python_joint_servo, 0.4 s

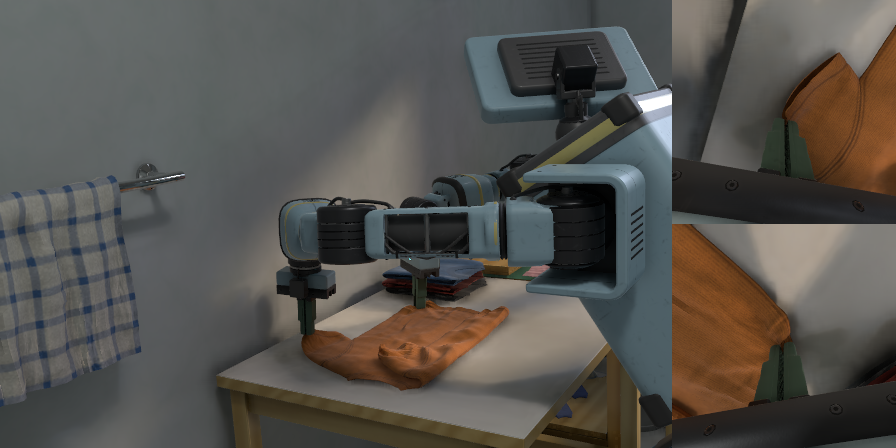R joints 120 33 -97 94 84 -80 9, 555 -153 772, 5 0 -100, 80 -60 4, 2. L joints 123 21 -99 67 91 -80 -33, 648 150 795, 6 0 -100, -98 -20 -6, 2. Torso joints 314. Base. Camera -269 1327 1280, 57 -80 -18, -82 -56 -7
right.servo_j([2.095, 0.573, -1.694, 1.645, 1.468, -1.393, 0.160])
right.gripper.move(0.002)
left.servo_j([2.152, 0.374, -1.723, 1.170, 1.589, -1.388, -0.570])
left.gripper.move(0.002)
torso.move(0.314)
base.move(0.000, 0.000, 0.000)

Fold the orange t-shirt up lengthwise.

right.servo_j([2.118, 0.623, -1.693, 1.758, 1.409, -1.367, 0.063])
right.gripper.move(0.004)
left.servo_j([2.241, 0.477, -1.731, 1.416, 1.566, -1.383, -0.478])
left.gripper.move(0.004)
